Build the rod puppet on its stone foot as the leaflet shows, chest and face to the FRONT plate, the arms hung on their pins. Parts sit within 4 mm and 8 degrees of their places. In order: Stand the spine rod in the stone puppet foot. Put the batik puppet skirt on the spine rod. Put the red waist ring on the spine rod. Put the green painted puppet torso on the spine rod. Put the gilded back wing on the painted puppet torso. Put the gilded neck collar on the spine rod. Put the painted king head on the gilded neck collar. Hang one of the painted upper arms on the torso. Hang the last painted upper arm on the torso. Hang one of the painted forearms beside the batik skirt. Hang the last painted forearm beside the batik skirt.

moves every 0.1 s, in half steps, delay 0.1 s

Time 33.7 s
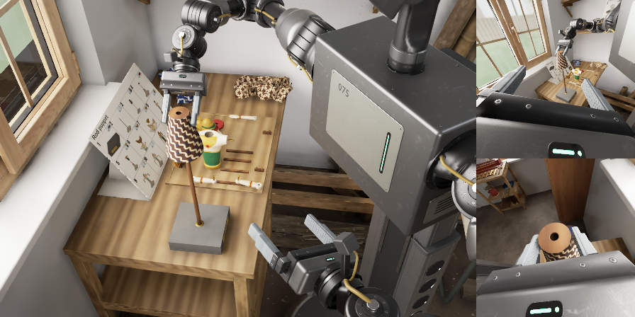C544 R454692480487556418401500515062e505663582 L510662376450507586581539544110e592694294

R500516500
R500524500
R502540501e505518498
R502556501e508530496
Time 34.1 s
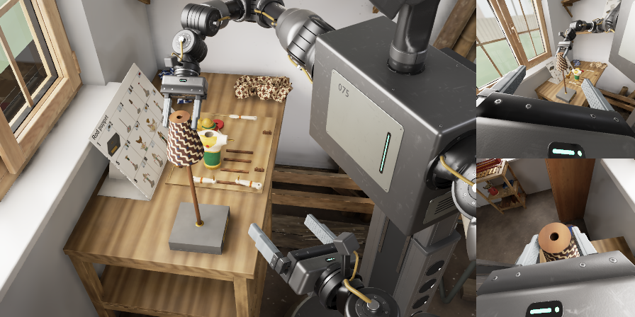C544 R454698480487557418401500515062e506665582 L510662376450507586581539544110e593694294

R503570499
R503582499
R503586499
R503588499
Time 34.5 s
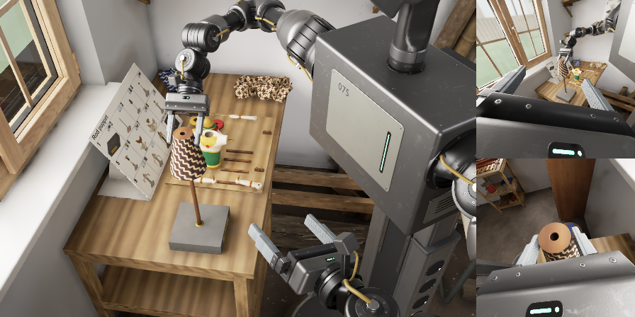C544 R454713479487556418401500515062e506669582 L510662376450507586581539544110e593694294

R503588497
R503586497e479494494
R504586500e474498490
R502586501e481522487
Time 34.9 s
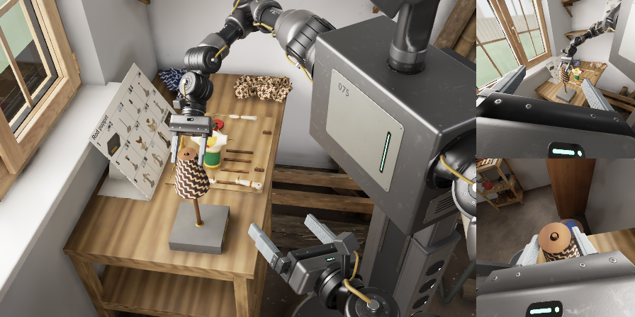C544 R455728479487556418401500515062e504669581 L510662376450507586581539544110e593694294

R502588501e493548485
R503586499e503568480
R504588500e512574479
R503588497
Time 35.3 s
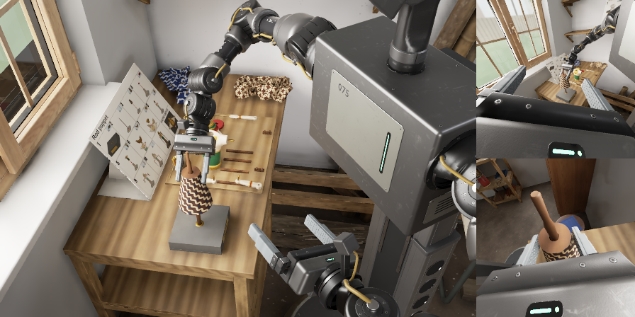C544 R456748479487556418401500515062e503681577 L510662376450507586581539544110e593694294

R503584497
R503578497
R503562499
R502546501
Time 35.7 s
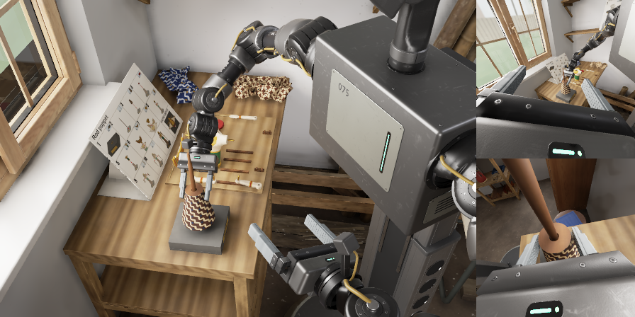C544 R456764478487556418401500515062e506693572 L510662376450507586581539544110e593694294

R502526501
R502514501
hold
hold
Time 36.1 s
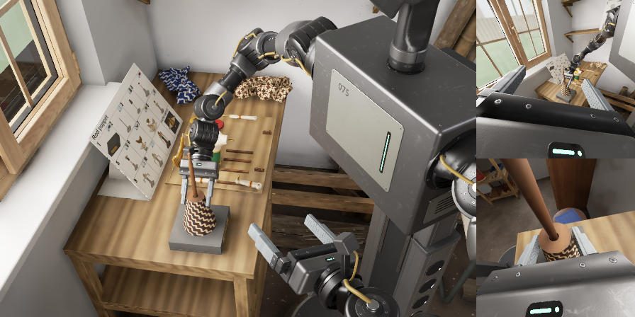C544 R456768478487556418401500515062e506696570 L510662376450507586581539544110e593694294

hold
hold
R500502500500500500523
hold
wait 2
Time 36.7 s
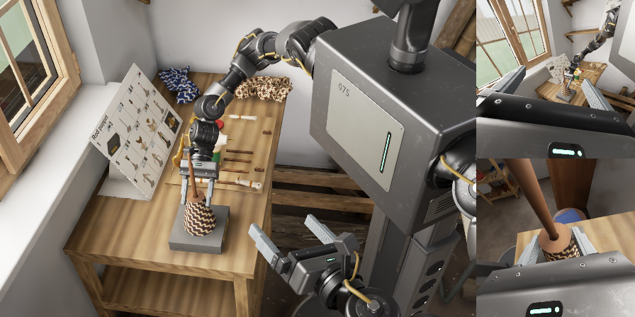C544 R456768478487556418401500515063e506696570 L511662375450507586581539544110e593694294

hold
hold
R502494507
R504486518
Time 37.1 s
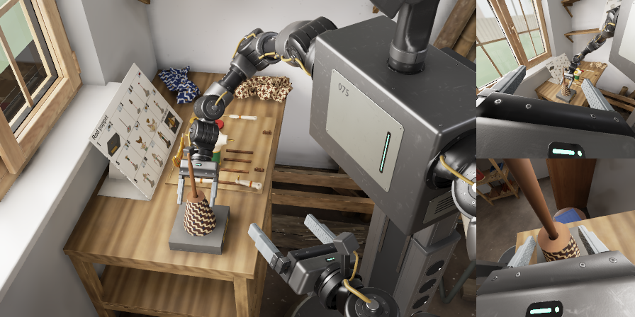C544 R456768478487556418401500515085e506696570 L510662376450507586581539544110e593694294

R507472539
R510460559
R510456564
R509464550
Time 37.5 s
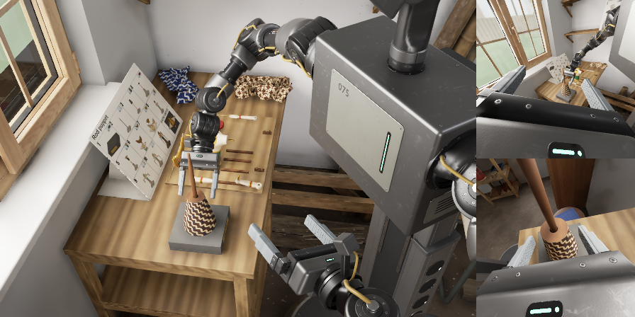C544 R457763485487556418401500515085e507688575 L510662376450507586581539544110e593694294

R506478530
hold
R499498504
hold
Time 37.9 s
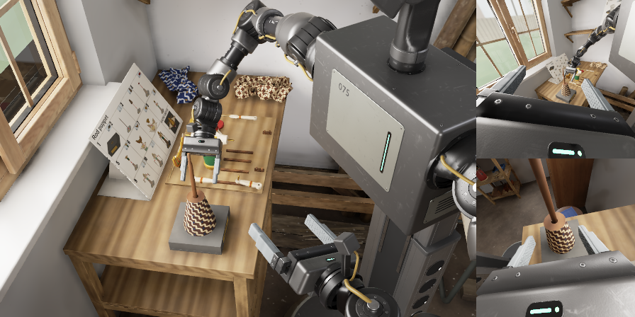C544 R458758492487556418401500515085e507678579 L510662376450507586581539544110e593694294

hold
R504498512500504500491
R507496526501510498500
R512492547501520498500e541472522
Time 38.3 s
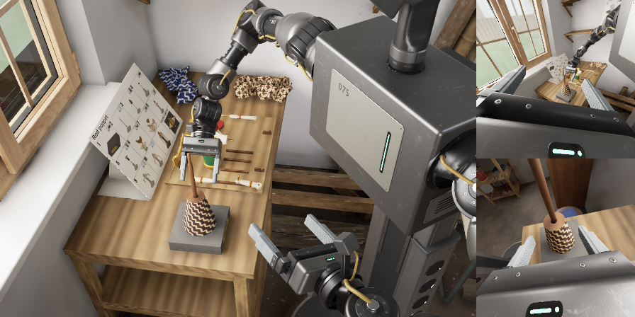C544 R458758493487556418401500516085e507677579 L510662376450507586581539544110e593694294

R517490564501528498500e576484526
R524488586501538498500e622496528
R527484606503544499500e659514519
R530482620503550499500e684524504
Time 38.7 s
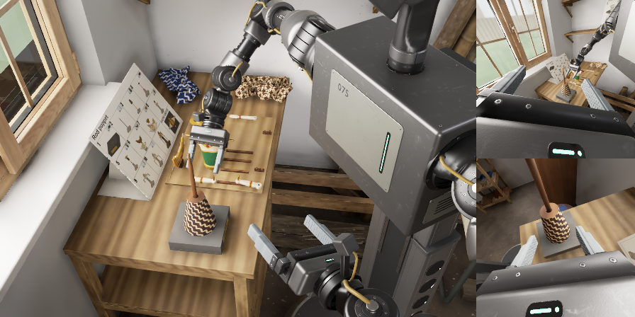C544 R461756505474557422406501533076e520673584 L510662375450507586581539544110e593694294

R530482626503552499500e688536482
R532484625501552496500e674546462
R532486625501552496500e656544449
R531498623501552496500e629548441
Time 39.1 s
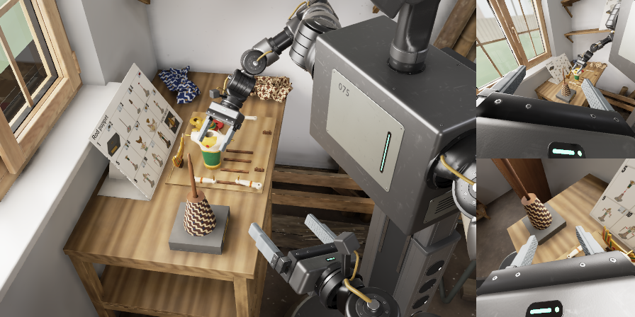C544 R467753529450559437422502563076e555679583 L511662376450507586581539544110e593694294

R533512623503552497500e609558432
R532528621503552497500e586576423
R533542619501552498500e563586417
R531554616501552498500e543578424
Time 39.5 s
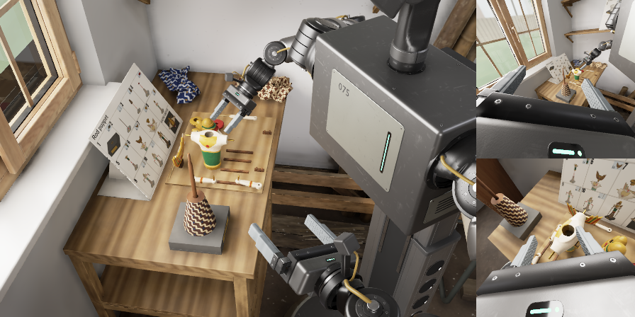C544 R473754553433561458448501586076e577690570 L510662376450507586581539544110e593694294

R533558612501552496500e529556440
R534560615501554496500e519542454
R535560618501554496500e510536461
R533560612503550497500e499538468
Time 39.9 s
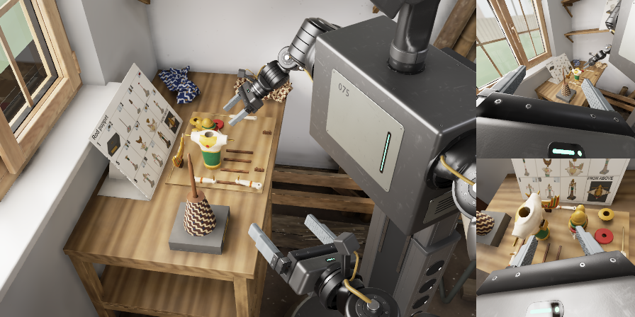C544 R479764576424562484481502598076e584701558 L510662376450507586581539544110e593694294

R531560607503548497500
R515558593501540496500
R496558573501532498500
R469556548501520498500
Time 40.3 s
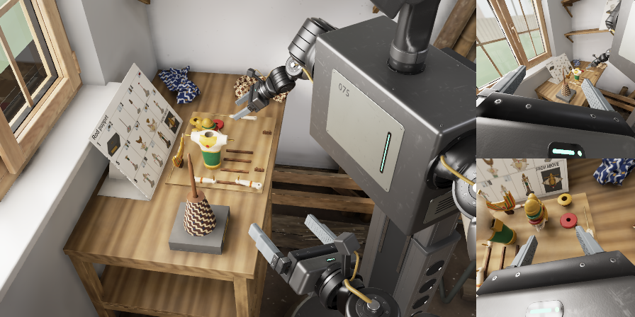C544 R485775598424564509513501599076e582708554 L511662376450507586581539544110e593694294

R453558529
R442554517
R446548512
R456536509
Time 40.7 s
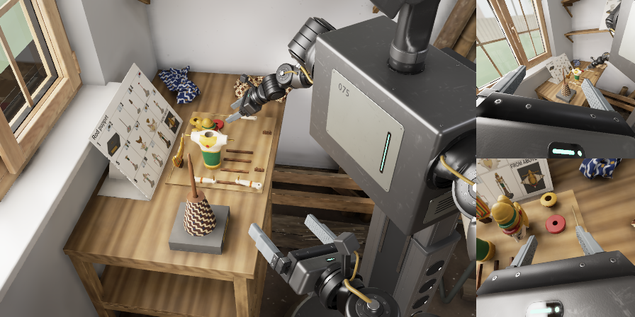C544 R477786605425564516521500598076e570714556 L510662376450507586581539544110e593694294

R472524507
R487514501
R494504500
hold
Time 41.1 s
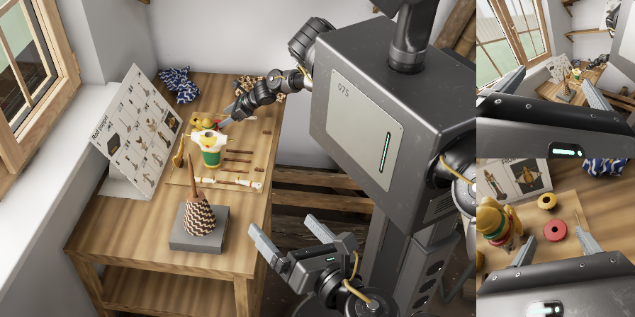C544 R470792607425564516521500598076e561716557 L510662376450507586581539544110e593694294

hold
hold
R493506502
R486514503
R473522505502502501500
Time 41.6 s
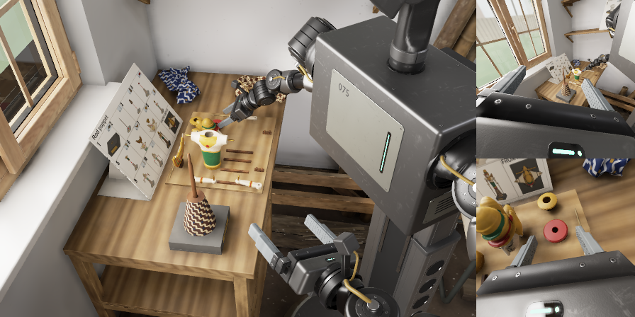C544 R470792607425565516521500598076e561716557 L510662376450507586581539544110e593694294

R466528505
R468526505
R477520504
R489510502
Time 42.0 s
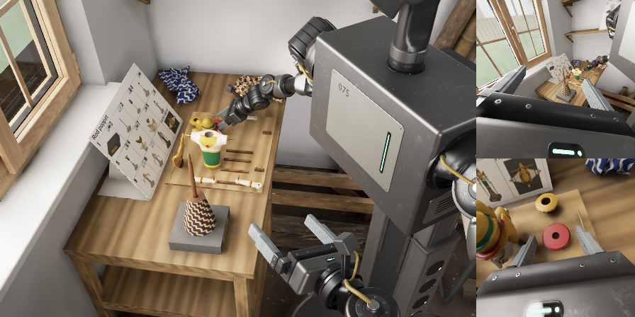C544 R464797608425564517522500598076e553718557 L510662376450507586581539544110e593694294

hold
hold
R500498500500500500460
R500500500500500500460
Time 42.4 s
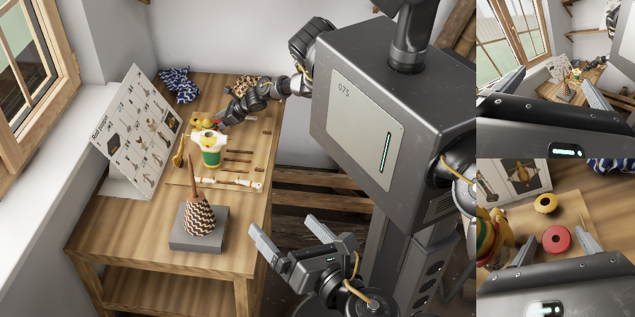C544 R463798608425564517522499598076e551719557 L510662376450507586581539544110e593694294

R500500500500500500460
R500500500500500500460
R500500500500500500460
R500500500500500500490
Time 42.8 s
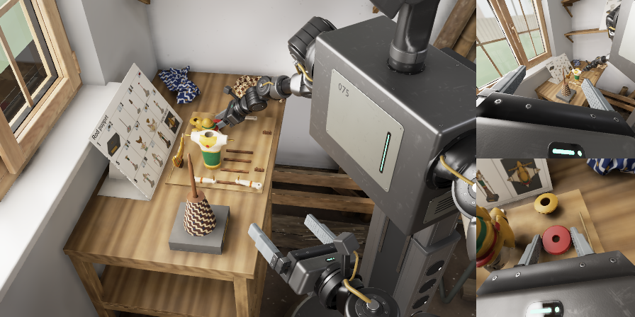C544 R463798608425564517522499598057e551719557 L510662376450507586581539544110e593694294

R500500500500500500490
R500500500500500500490
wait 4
R500492500
R500480500
R501460498500498500500
R501440498500494500500
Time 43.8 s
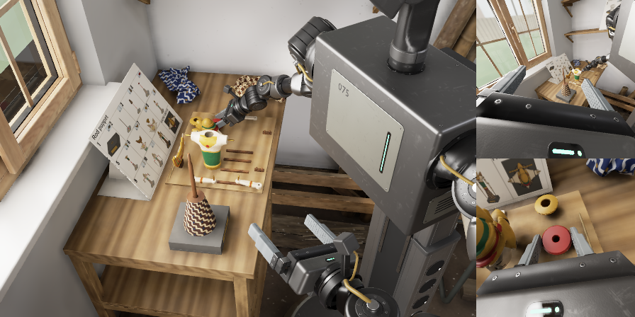C544 R463797608425564517522499598056e552718558 L510662376450507586581539544110e593694294

R499416497500488500500e540464525
R499400497500480500500e537450537
R499388491499472502500e534436547
R499386485497466501500e525426552
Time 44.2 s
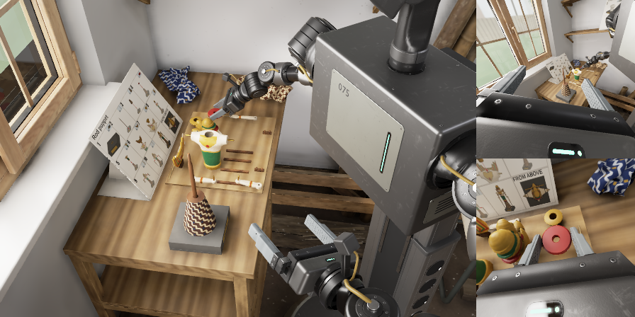C544 R463782607424564512515499599056e559712562 L510662376450507586581539544110e593694294

R495394466497464501500
R494408447500464500500
R491426420500464500500
R490436400500464500500
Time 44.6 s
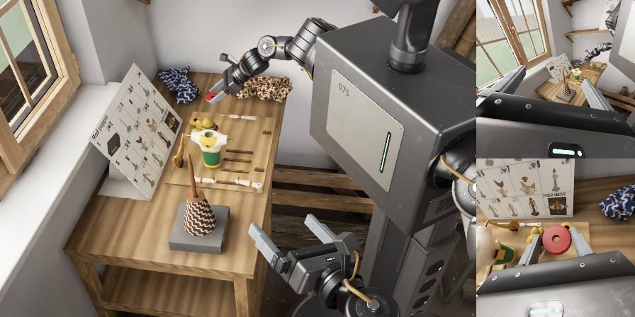C544 R463762601424564495492499600056e565699571 L510662376450507586581539544110e593694294

R489444387497462501500e510490502
R489448385497462501500e502506494
R489450385497464501500e495508496
R491450386500464500500e488512498
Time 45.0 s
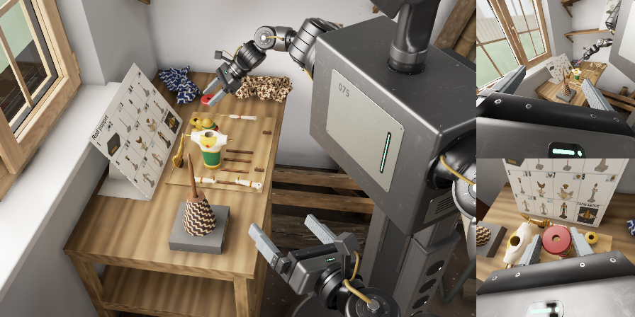C544 R461750581427564476468500595056e567695572 L510662376450507586581539544110e593694294

R490448383500464500500e482508502
R490450383499464502500e475500510
R492450384497464501500e469492514
R493448382498462499500e458498514
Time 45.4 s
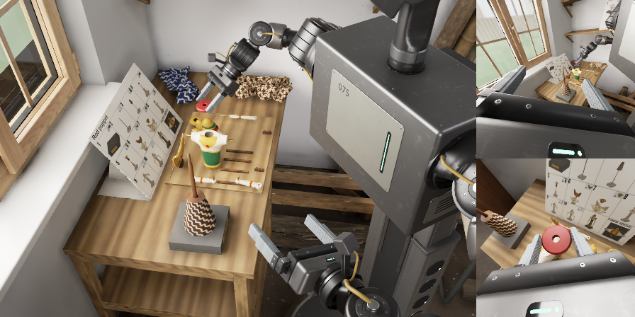C544 R459740558435564460447499585056e564696572 L510662376450507586581539544110e593694294

R492448384498464499500
R491448386500464500500
R493448386497464501500
R492446384497462501500
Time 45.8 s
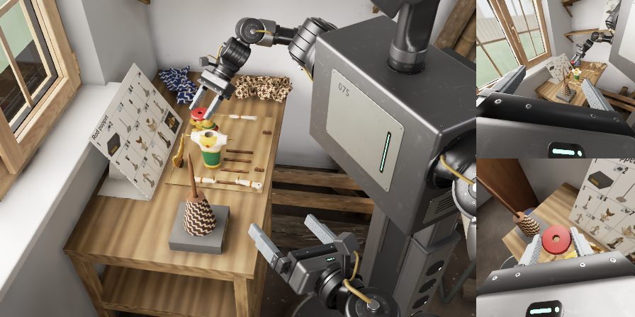C544 R458730536446565446428499570056e556695575 L510662376450507586581539544110e593694294

R493448386498464499500
R494448385500464500500
R493448386500464500500
R493448386497464501500
